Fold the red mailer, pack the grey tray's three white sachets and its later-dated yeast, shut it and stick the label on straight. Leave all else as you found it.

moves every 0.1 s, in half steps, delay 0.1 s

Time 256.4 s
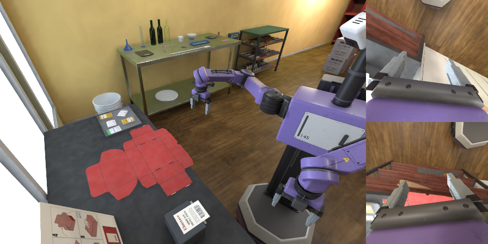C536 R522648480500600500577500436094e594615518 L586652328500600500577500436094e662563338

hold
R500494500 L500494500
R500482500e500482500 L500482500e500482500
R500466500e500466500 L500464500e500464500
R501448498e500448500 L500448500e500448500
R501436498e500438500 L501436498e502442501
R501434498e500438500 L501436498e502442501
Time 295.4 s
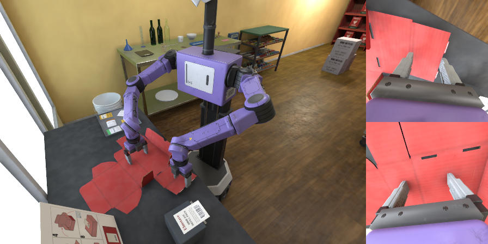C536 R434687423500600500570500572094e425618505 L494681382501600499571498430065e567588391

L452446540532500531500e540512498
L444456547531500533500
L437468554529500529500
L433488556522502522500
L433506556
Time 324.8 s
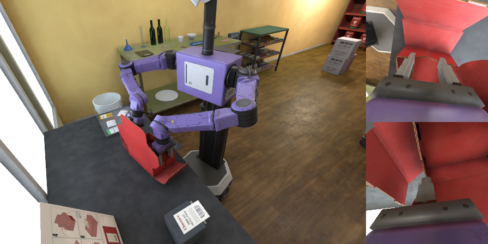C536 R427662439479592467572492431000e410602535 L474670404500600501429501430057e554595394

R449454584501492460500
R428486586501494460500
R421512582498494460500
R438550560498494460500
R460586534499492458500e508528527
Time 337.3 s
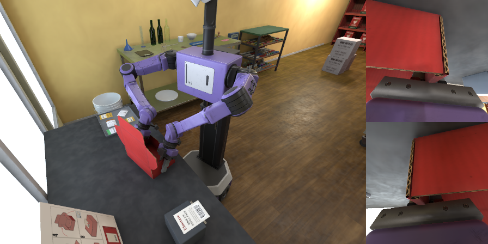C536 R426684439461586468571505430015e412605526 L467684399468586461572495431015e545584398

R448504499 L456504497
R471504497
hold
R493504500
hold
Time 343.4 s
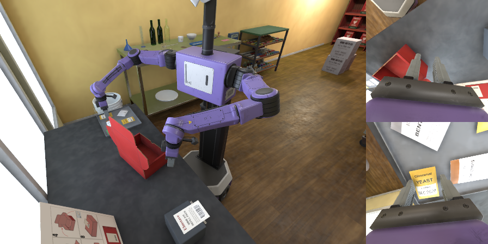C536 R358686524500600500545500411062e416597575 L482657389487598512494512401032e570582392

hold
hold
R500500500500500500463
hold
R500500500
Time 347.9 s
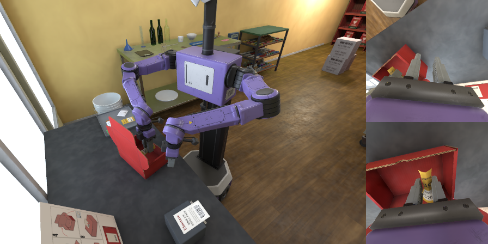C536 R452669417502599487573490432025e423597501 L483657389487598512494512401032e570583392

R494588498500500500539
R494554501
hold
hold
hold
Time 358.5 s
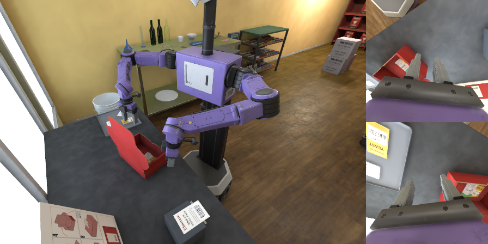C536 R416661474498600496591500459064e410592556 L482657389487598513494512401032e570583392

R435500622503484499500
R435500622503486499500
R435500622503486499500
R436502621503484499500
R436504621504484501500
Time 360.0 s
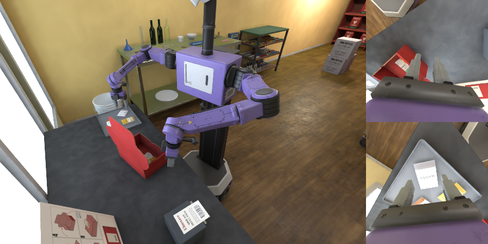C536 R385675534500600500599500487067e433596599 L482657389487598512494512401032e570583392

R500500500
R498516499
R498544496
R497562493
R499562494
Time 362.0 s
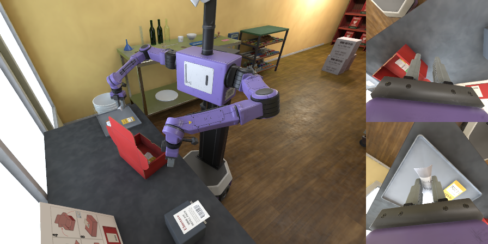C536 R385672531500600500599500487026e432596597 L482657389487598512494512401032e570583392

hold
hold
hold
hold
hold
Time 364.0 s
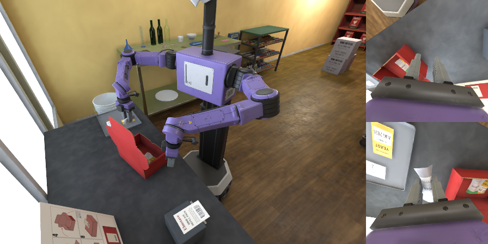C536 R415660469497600497587501452026e410592557 L482657389487598512494512401032e570583392

R561502380496522502500e502492376
R560502379496522502500e512498371
R560504379496522502500e520504376
R558510382494520501500
R548536400496518499500
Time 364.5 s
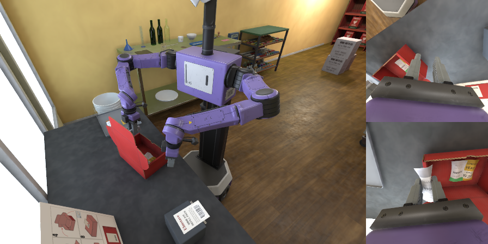C536 R428661444495600495578501438026e410591529 L482657389487598512494512401032e570583392

R534568421497514501500
R516600451e526552443
R502614475e518560469
R496606492497500501500e513562485
R494584498497500501539
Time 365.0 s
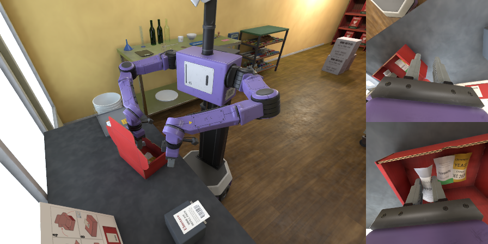C536 R434677430494600495573501432026e416598512 L483657389487598512494512401032e570583392

R494552501
hold
hold
hold
hold
R502458501502488501500
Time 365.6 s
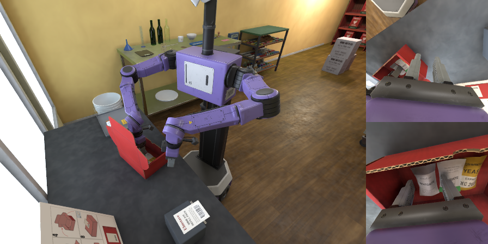C536 R433686430494600493573500432065e418604511 L483657389487598512494512401032e570583392

R506416502503474499500e490458508
R507380504503464499500e485444519
R500378517503460499500e483448525
R478400540504458501500e477458549
R452432564504456501500e470474574
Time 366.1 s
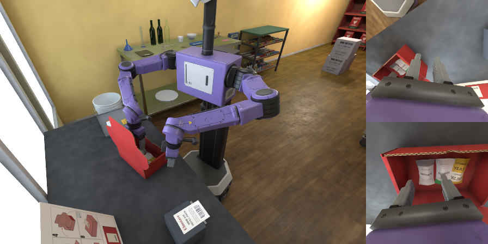C536 R434670431495600494584500446065e415596514 L483657389487598513494512401032e570583392

R429464585506458499500e469492593
R416486596504460498500e471500604
R410496601504462498500e478510608
R410500601503462499500
R410500601504462501500
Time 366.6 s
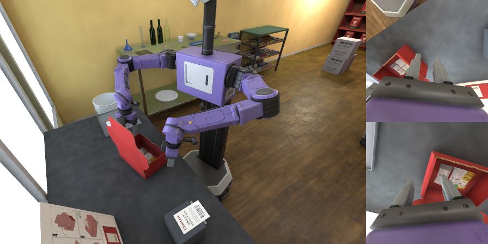C536 R420661447498600495596501473065e410594533 L482657389487598513494512401032e570583392

R413502601504462501500
R413502601504464501500e504504594
R413500601503464499500e509508590
R411500600503464499500
R411500600503462499500
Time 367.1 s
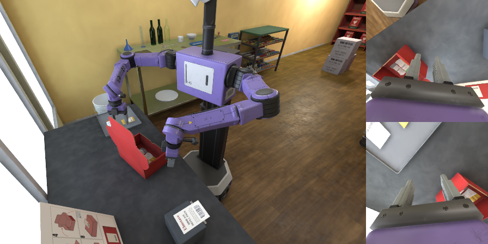C536 R402661469499600496600501500065e409595554 L482657389487598513494512401032e570583392

R411504600504462501500
R413510598504462501503
R416528596504462501500
R421548592503460499500
R429568585503460499500
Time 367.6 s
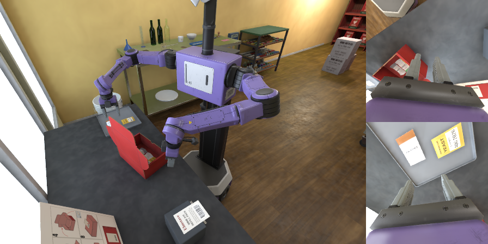C536 R383663490500600498596501528068e413595568 L483657389487598513494512401032e570583392

R435574575502464501500
R457556550502474501500
R478530526
hold
hold
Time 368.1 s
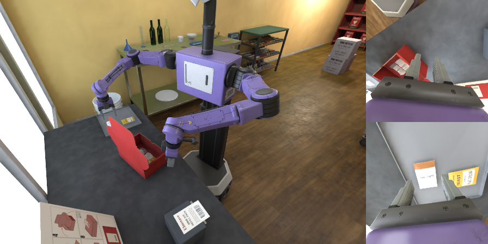C536 R372675504501600500587499549068e414597572 L482657389487598512494512401032e570583392

hold
R500500500
R501516496500502500500
R501542491500506500500e496518485
R503562488502508501500
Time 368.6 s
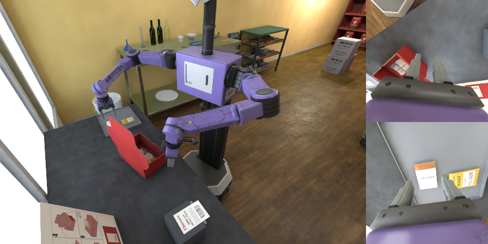C536 R371675504500600500587500549068e414597572 L482657389487598512494512401032e570583392

R502562489
R501546496
hold
hold
hold
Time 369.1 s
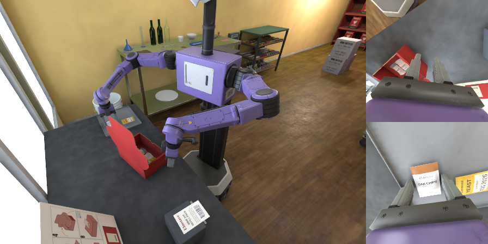C536 R372686502500600501589500546068e413601568 L482657389487598512494512401032e570583392

hold
R500500500500500500497
R500500500500500500496
hold
R500500500500500500497
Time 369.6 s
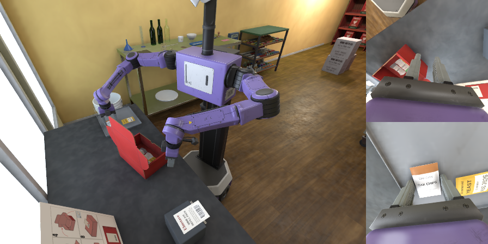C536 R372686502500600501589500546064e413601568 L482657389487598512494512401032e570583392

hold
R500500500500500500497
hold
R500500500500500500497
hold
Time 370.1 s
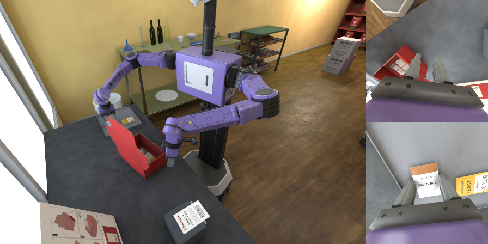C536 R372686502500600501589500546058e413601568 L482657389487598512494512401032e570583392

hold
R501476498500500500497
R502432497
R512392486
R525376473500500500497
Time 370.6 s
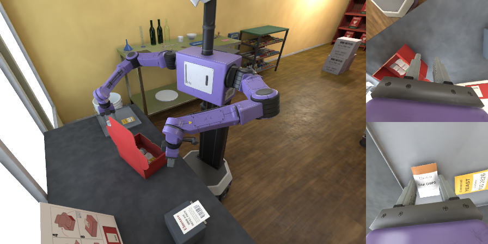C536 R372683502500600501589500546053e413600569 L482657389487598512494512401032e570583392

R530398470
R520438477
R509474489
R502494497498500499497
R500500500498500499496
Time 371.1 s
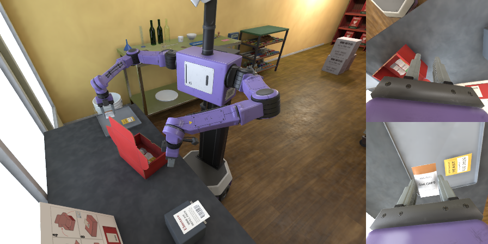C536 R376664497500600500589500546051e414595571 L483657389487598513494512401032e570583392

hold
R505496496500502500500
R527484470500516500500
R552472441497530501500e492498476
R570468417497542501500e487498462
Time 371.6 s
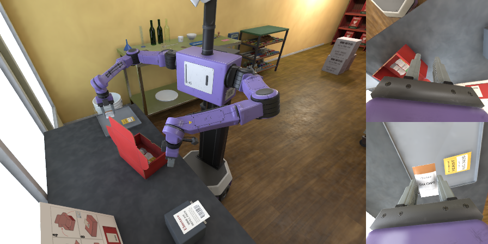C536 R377664496500600500590500544048e414595571 L482657389487598512494512401032e570583392

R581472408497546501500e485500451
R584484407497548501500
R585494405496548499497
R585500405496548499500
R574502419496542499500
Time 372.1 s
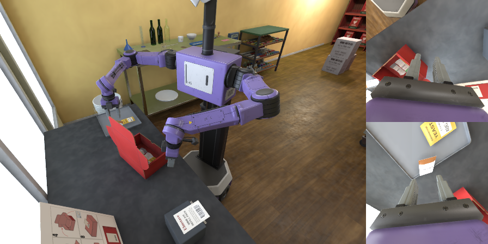C536 R393659478499600498599501513044e411595561 L483657389487598512494512401032e570583392

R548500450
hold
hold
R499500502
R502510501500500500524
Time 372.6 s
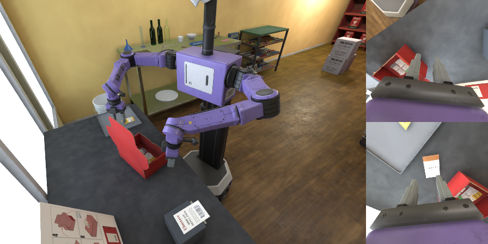C536 R403659467498600496600502494044e409593552 L483657389487598512494512401032e570583392

R508542498503502499500
R515576496506504499500
R519600493
R519604493504504498500e501538474
R515596496504502498500
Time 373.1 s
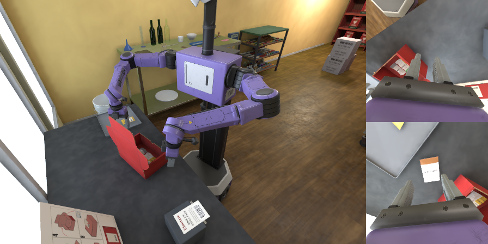C536 R404669467499600498600501493068e409596549 L483657389487598512494512401032e570583392

R511582498
R506564499
R502548501
R500528500
hold
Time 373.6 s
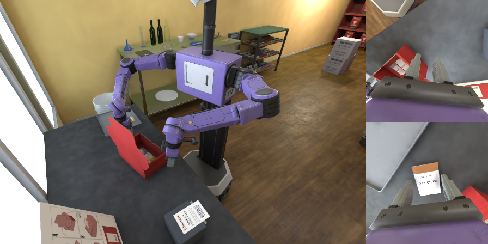C536 R406686466500600500600500492068e409602545 L482657389487598512494512401032e570583392

R500502500
hold
R500498500500502500497
R500498500500502500496
hold
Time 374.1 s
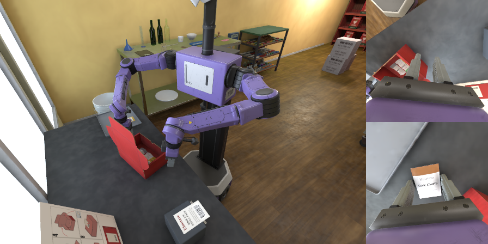C536 R406688466500600500600500492064e409603544 L482657389487598512494512401032e570583392

R500500500500500500497
hold
R500500500500500500497
hold
R500500500500500500497
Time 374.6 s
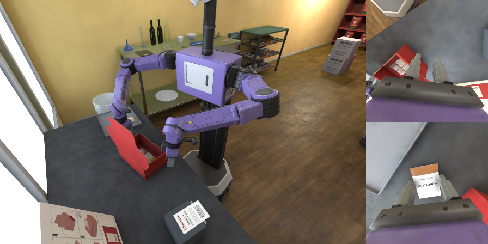C536 R406688466500600500600500491058e409603544 L482657389487598512494512401032e570583392

hold
hold
R500500500500500500497
hold
hold
R502500501500500500497
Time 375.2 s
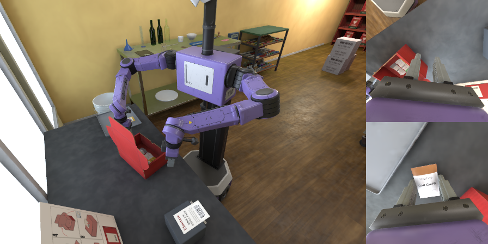C536 R406688466500600500600500491053e409603544 L482657389487598512494512401032e570583392

R500486500
R500444500e498486513
R499400497
R503370492500500500497
R505374489500500500496
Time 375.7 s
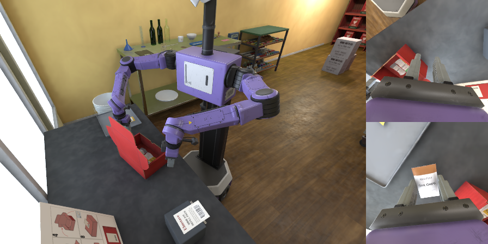C536 R406677466500600500600500491050e409601546 L482657389487598513494512401032e570583392

R504414491
R503458495
hold
hold
hold
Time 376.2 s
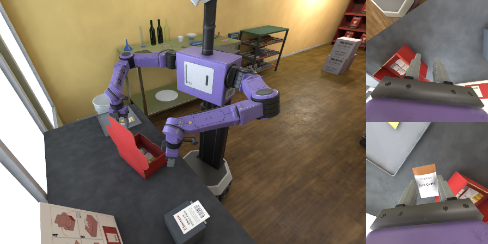C536 R407664464500600500600500491048e409594547 L482657389487598513494512401032e570583392

R523486470497514501500
R548474439496530502500e500490450
R570470414494544501500e504488423
R577476407496548502500e509486412
R580488407493548503500e514486408
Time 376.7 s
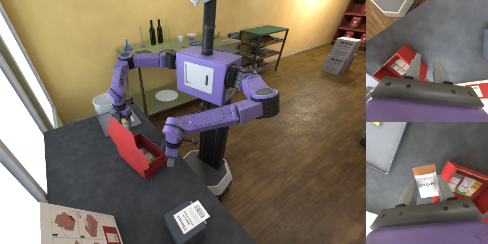C536 R415660455499600498597500474048e409593540 L482657389487598512494512401032e570583392

R580496409493548503500e519486407
R584504412493548503500e525494406
R581508412493546503500
R574528419493542503500
R559552431494534501500
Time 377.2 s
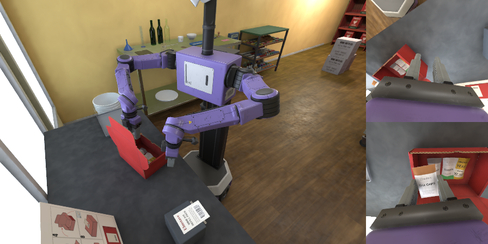C536 R432660435495600495582501443048e413590520 L482657389487598512494512401032e570583392

R536584454496522499500e527542446 Le500502500
R515606474e518560469
R501606491497504501500e513562480
R495588497499500502522
R497554501
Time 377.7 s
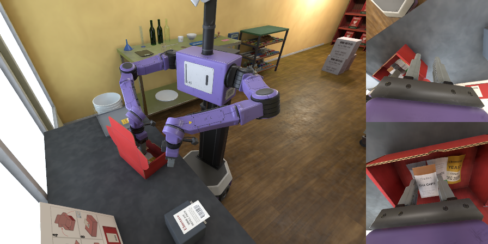C536 R438678427495600494574500432053e419598508 L482657389487598512494512401032e570583392

hold
hold
R499502502
hold
hold
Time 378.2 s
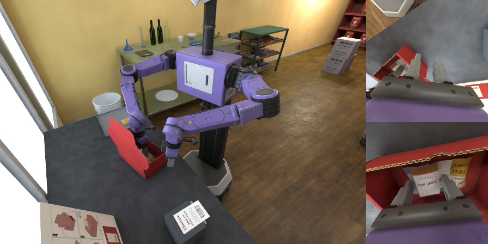C536 R437683427494600494574500433070e419601507 L482657389487598512494512401032e570583392

hold
R503456502501500498500 L482460505505512521500
R505414503502500497500e491458511 L463420512513526542512
R506380506503502495500e488442514 L448388516518536560500e556514499
R500382514506502494470e488444518 L447380518519538566500e544524499
R469420535506500494500e480462537 L446380516519538566500
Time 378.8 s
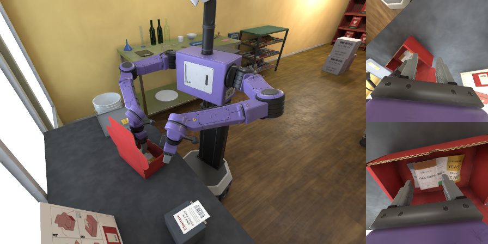C536 R437672427495600495574500432070e418596508 L478647390471594520481515403044e575583391

R433464556506500494500e470482562 L443382513519538566500
R409502574507500493500e467500574 L430396504520540567500
R405514576e470510574 L416414492520540567500
R433512556505500496500 L400438476520540567500
R464508529 L395460463520536564500
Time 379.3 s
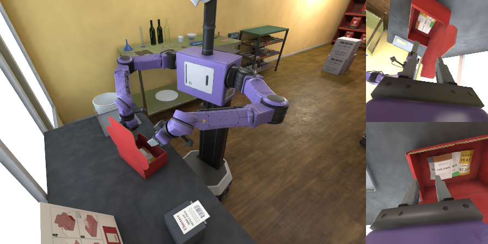C536 R425663439500600499573499432040e413591520 L464623392442568545447511416044e577590391

L422482469515526546500
L457496481
hold
hold
hold
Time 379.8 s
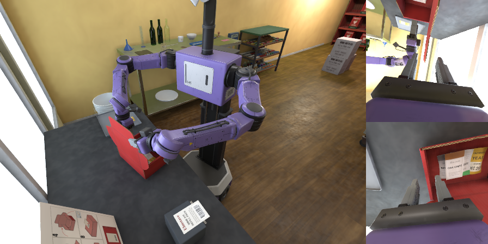C536 R421664442500600500574500432040e412592524 L450619387435544562431500427044e560598392

L500500500
R498512499 L489508509
R500530500 L472520527499498502500
R499548502 L457530546
R499558502 L448536556498498503500e478524507
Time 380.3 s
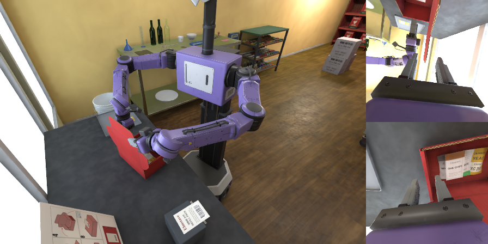C536 R421666442500600500573500432040e412593524 L449619389434544561432500427044e560598393

R500550500 L453532548
R500532500 L471520529
R501512498500500500460 L489506512499500502460
L501500503500500500460
L503500499500500500460
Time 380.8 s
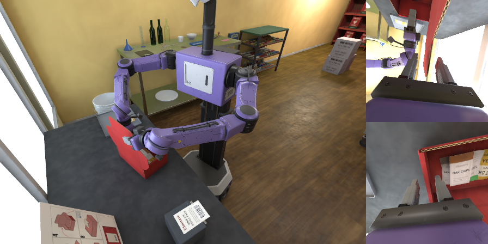C536 R421675442500600500573500432028e412597522 L441625397433544560432498426042e556601394

L501500498500500500489
hold
hold
L498502499489500509500
L494502494469500528500
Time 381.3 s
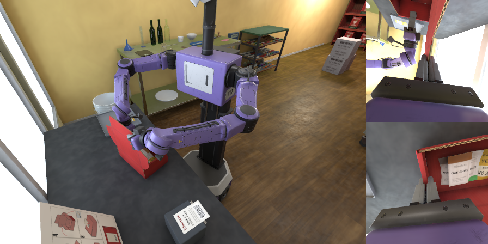C536 R421675442500600500573500432008e412597522 L441625397433543560432498426006e556601394

L492506490451500544500
L489510488440500554500
L487516484435500557500e545546501
L488520482434498559500e535558505
L486524481435498557500e531566511
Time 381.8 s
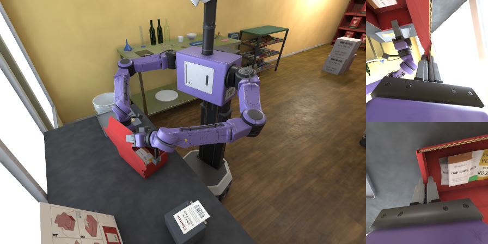C536 R421675442501600500573500432008e412597522 L439626395419538546441452436006e563606393

L485528480435498557500
L483532479435498557500
L481536478435498557500
L480538477436498556500
R500500500 L479542474436496556500
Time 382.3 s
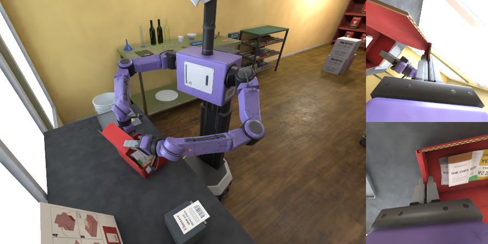C536 R421675442501600501573500432008e412597522 L436632392407517533472409469006e567622397

L484536477447496546500
L490526483467494528500
hold
L499506494496496502500
hold
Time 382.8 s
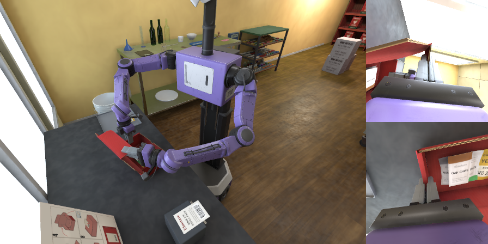C536 R421675442501600500573500432008e412597522 L433637389405502530497400496006e562636406

hold
hold
L509488508514496486500
L521474519528496473500e541460467
L529466529539498464500e552438455
L531464533543498461500
